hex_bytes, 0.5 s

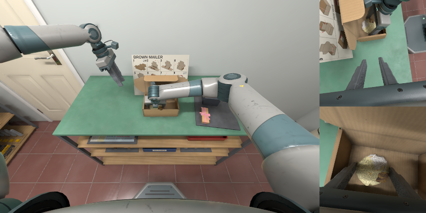R -26 646 541, 0 91 43, 100 0 1, 97. L -225 424 541, 26 97 0, 0 0 -100, 36. Base. Head 0 50. Camera 665, 0 77 64, 100 0 0

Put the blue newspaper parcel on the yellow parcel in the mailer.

82680475A8008008001FB800800800800800800B7F800800800800800
